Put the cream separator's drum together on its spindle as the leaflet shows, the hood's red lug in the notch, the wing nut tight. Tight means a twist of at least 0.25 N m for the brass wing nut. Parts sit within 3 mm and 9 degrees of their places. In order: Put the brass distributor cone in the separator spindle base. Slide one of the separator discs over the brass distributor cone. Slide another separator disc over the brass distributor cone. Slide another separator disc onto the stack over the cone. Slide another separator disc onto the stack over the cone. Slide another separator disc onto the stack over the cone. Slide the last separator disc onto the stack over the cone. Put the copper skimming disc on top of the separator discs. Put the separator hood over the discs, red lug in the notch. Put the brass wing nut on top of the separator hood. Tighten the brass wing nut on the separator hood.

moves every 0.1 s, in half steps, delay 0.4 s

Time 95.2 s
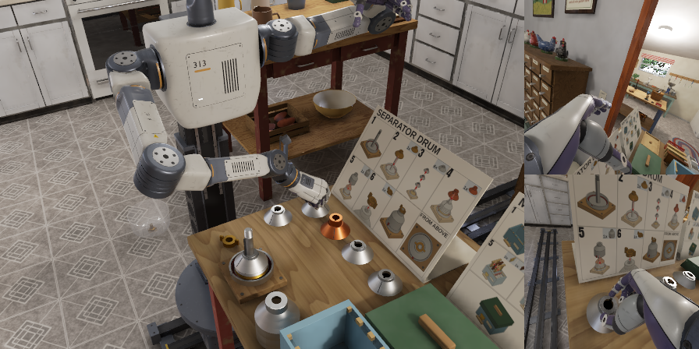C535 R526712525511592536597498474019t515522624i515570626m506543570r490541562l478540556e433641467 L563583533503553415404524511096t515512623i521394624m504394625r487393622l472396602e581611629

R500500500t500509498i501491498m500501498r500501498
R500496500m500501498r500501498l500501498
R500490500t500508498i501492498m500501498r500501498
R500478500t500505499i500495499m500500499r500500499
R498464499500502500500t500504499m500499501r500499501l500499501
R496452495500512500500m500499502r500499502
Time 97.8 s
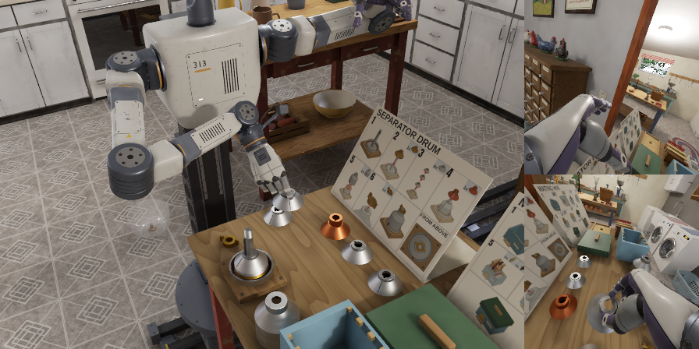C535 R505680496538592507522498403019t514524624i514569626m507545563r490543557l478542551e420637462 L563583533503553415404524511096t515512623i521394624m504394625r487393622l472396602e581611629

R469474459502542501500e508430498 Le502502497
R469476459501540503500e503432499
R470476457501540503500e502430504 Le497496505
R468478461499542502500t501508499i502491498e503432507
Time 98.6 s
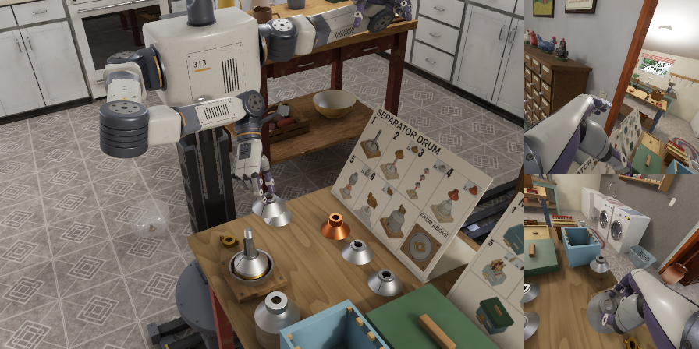C535 R492670479535593486465499406019t514524624i514569626m507545563r490543557l478542551e422610459 L563583533503553415404524511096t515512623i521394624m504394625r487393622l472396602e580610630

R468504458502542501500t501506499m500499501l500499501e508454514
R474518462500538500500i501494499m500499502r500500501e513466513
R483534475500528500500i501493499m500499502r500499502l501499502e521490508
R491540487499518502500t500506499i500494499m500500502e522512502
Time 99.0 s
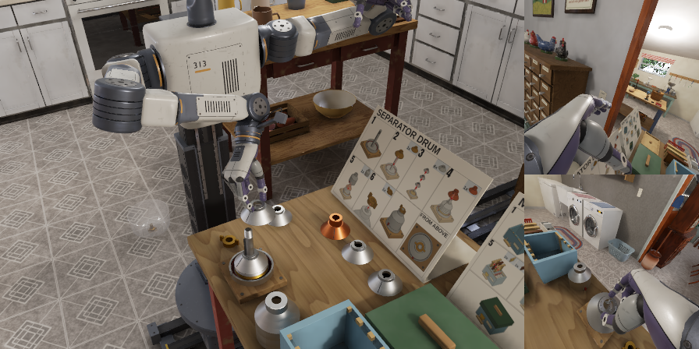C535 R485668468529592475437499423019t514523624i515569626m507545563r490543557l478542551e422597461 L563583533503553415404524511096t515512623i521394624m504394625r487393622l472396602e581612628

R498536496502510501500m500500502e515520498
R500524500500504500500r500500501l500500501
Rm500500502
hold
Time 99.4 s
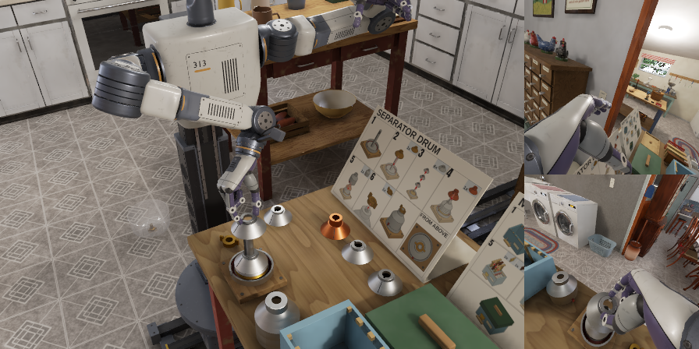C535 R480672462522593469420499440019t514523624i516569626m507544565r490542558l479541553e424590464 L563583533503553415404524511096t515512623i521394624m504394625r487393622l472396602e581611629

R500500500
hold
hold
R500502500500504500500
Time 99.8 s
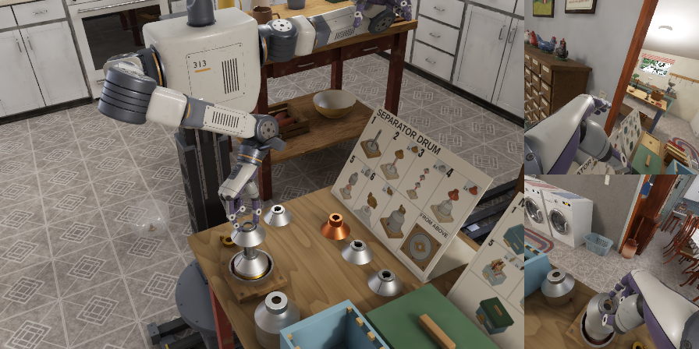C535 R479676461521593468418498442019t514523624i515569626m507544567r490542559l478541554e426593464 L563583533503553415404524511096t515512623i521394624m504394625r487393622l472396602e581611629

R500504500500506500500
R501508498
R501510498500502500500
R500514500
R499514502
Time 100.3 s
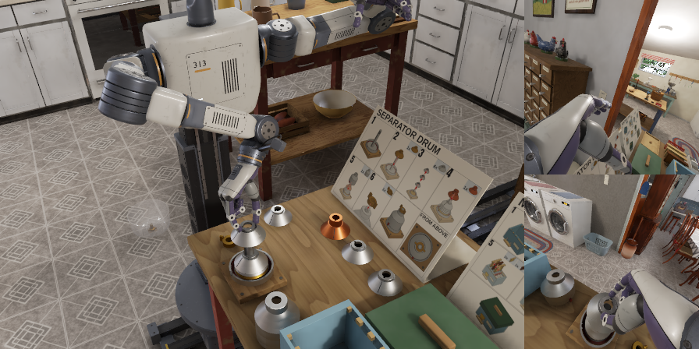C535 R479677461520593468418498443019t514523624i515569626m507544568r490542559l478541554e427594464 L563583533503553415404524511096t515512623i521394624m504394625r487393622l472396602e581611629

R500516500
R500518500
R500524500
R500528500
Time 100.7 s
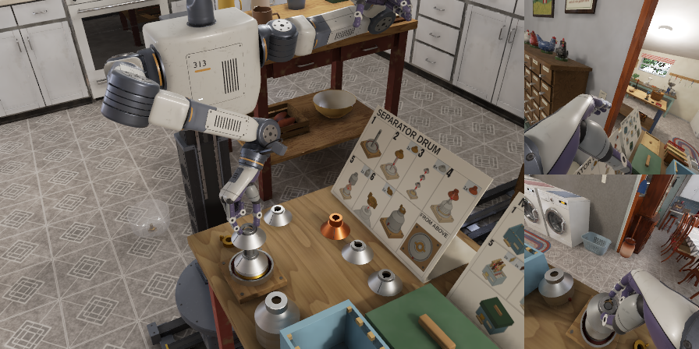C535 R480679461520593468417498445019t514523624i515569626m507544568r490542559l478541554e428595463 L563583533503553415404524511096t515512623i521394624m504394625r487393622l472396602e581611629

R500534500
R500536500
R500538500
R500538500
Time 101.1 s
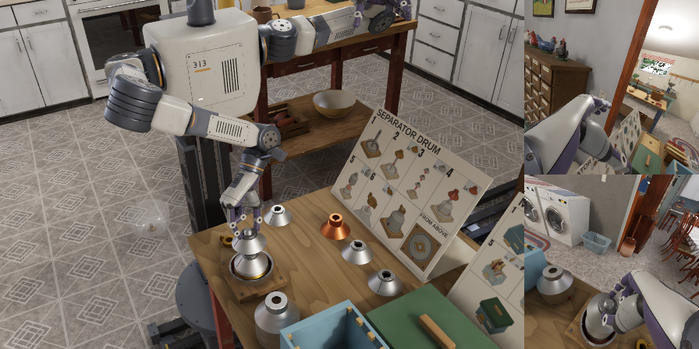C535 R479682461520593468417498445019t514523624i515569626m507544568r490542559l478541554e429598463 L563583533503553415404524511096t515512623i521394624m504394625r487393622l472396602e581611629

R500536500
R500530500e500532496
R499522502e493534493 Le501502498
R500516500t501504499i500496499r500500501l500500501e490530494
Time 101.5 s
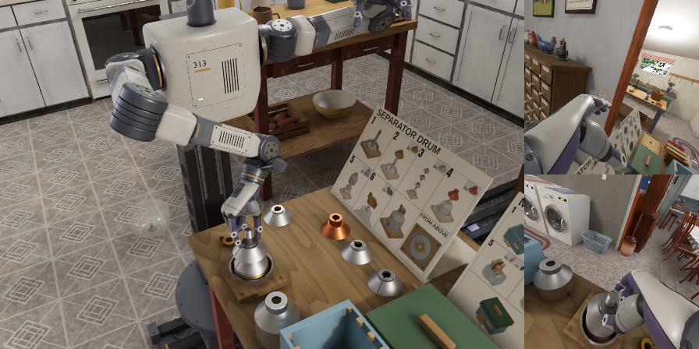C535 R480691461520593468417498445019t514523624i515569626m507544568r490542559l478541554e431602463 L563583533503553415404524511096t515512623i521394624m504394625r487393622l472396602e581611629

Rt500501500i500499500r500500501l500500501
R501502498t500499500i500501500r500500499l500500499
Rt500497500i500503500r500500499l500500499
Rt500495500i500505500
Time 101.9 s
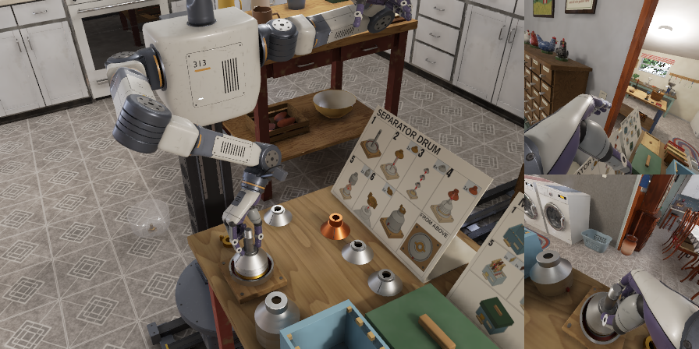C535 R479696461520593468417498445019t514523624i515569626m507544568r490542560l478541554e431609462 L563583533503553415404524511096t515512623i521394624m504394625r487393622l472396602e580610630

Rt500493500i500507500m500500502r500500502l500500502
Rt501496500i500505500m500499504r500500503
Rt501499500m500499505r499501503
Rr500500502l500500502
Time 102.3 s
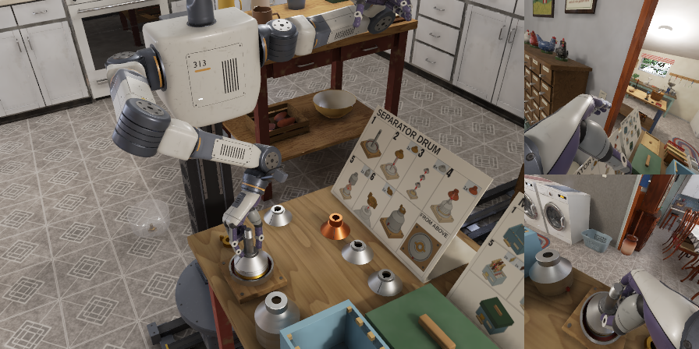C535 R480697461520593468417498445021t514521624i515571626m507544568r490542559l478541554e430611462 L563583533503553415404524511096t515512623i521394624m504394625r487393622l472396602e580611630

Rm499500502r500500502
Ri500499500l500500502
Rr500500502
Rm500500501r500499501
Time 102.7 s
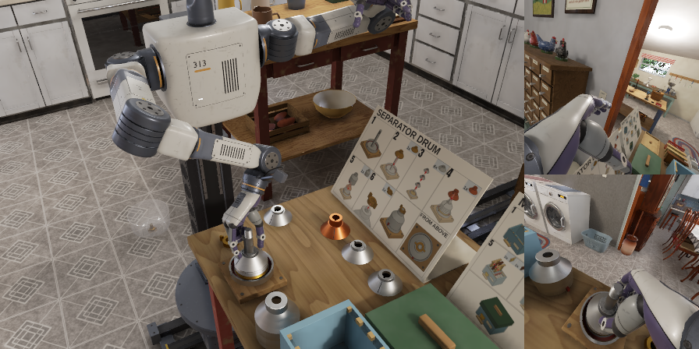C535 R480697461520593468417498445029t514516624i515577626m507543572r490542562l478541556e430611462 L563583533503553415404524511096t515512623i521394624m504394625r487393622l472396602e580611630

Rr500499501
R499492502r500499501l501499501
R499478502
R498458503
R497442505
R496424507l500499501
R495408508500498500500
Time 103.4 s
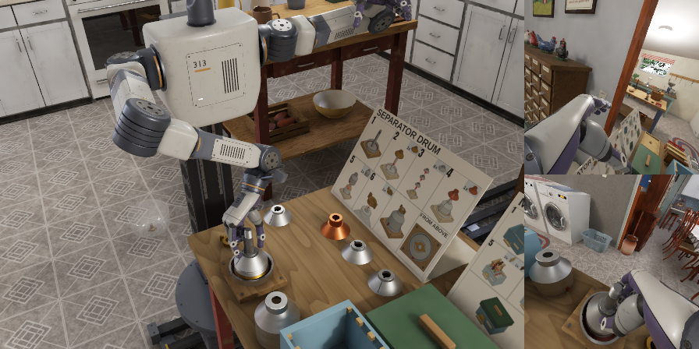C535 R479697461520593468417498445029t515517624i515577626m506543574r490541565l478540558e430610462 L563583533503553415404524511096t515512623i521394624m504394625r487393622l472396602e580611630

R502420523500490500500e486430510
R510450544500476500500 Le503504495
R518488561502466501500
R523516569502462501500
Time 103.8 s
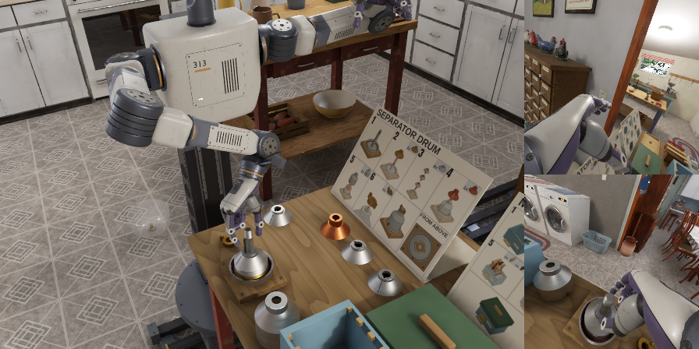C535 R479688462520593468417498445029t515517624i515577626m506543574r490541566l479540559e427603462 L563583533503553415404524511096t515512623i521394624m504394625r487393622l472396602e580611630

R524534570500462500500
R524540570500460500500
R525540568500460500500
R525538568502462501500
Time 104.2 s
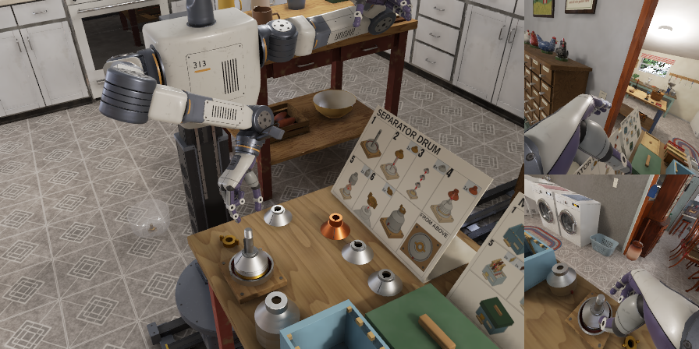C535 R480674470524593471425499433029t515517624i515577626m506543574r490541566l478539560e427593464 L563583533503553415404524511096t515512623i521394624m504394625r487393622l472396602e581611629

R524538567502462501500
R524538567500460500500
R524540570500460500500e538552510
R525538568500462500500e527578506
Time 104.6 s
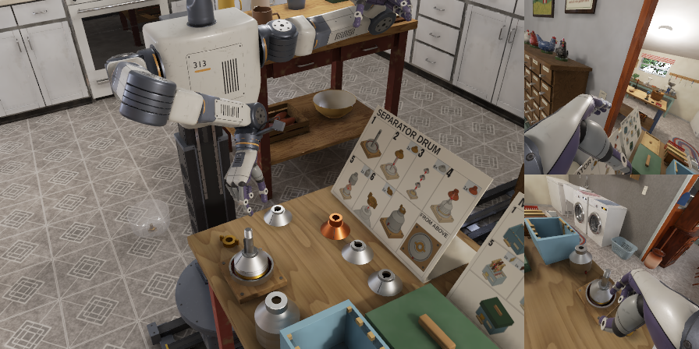C535 R485681483530593478444498417029t515517624i515577626m506543574r490541566l478539560e437597466 L563583533503553415404524511096t515512623i521394624m504394625r487393622l472396602e581611629

R525538568500462500500e519588503
R525540566500462500500e516584508
R521542561500466500500e512580510
R517544548500474500500e507576512
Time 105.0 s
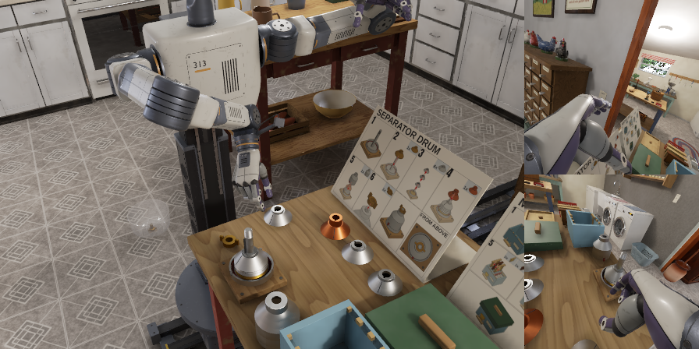C535 R491689499535593488472498404029t515517624i515577626m506543574r490541566l478539560e447604470 L563583533503553415404524511096t515512623i521394624m504394625r487393622l472396602e581611629

R512540534500482500500e500562507
R506536516e494550506 Le499500502
R503524507e495534504
R499512502
